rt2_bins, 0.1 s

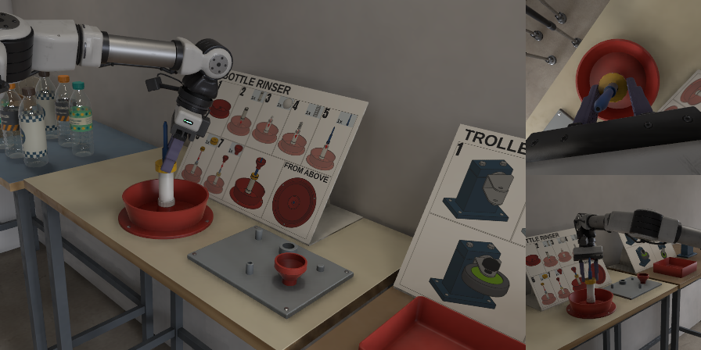R 640 394 924, -36 11 -93, 30 95 -1, 41. Base. Camera 372 -564 1287, 42 83 -36, 90 -43 5

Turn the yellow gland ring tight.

0 128 128 128 127 128 99 187 128 128 128
